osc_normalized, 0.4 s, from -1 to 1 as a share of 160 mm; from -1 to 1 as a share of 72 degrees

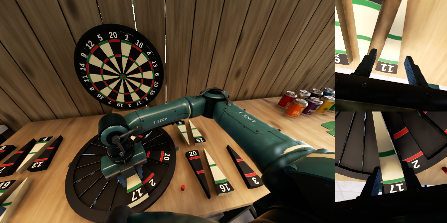R 311 21 880, -9 -1 -100, 15 -99 0, 41. L 365 420 861, -1 0 -100, -17 -99 0, 57. Base. Camera 111 -30 1274, 76 -28 -58, -34 -94 0

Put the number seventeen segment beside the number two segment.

[0.069, 0.005, -0.138, -0.004, -0.006, 0.000, 0.35, 0.001, 0.002, -0.140, 0.000, 0.000, 0.000, -0.03, 0.000, 0.000, 0.000]
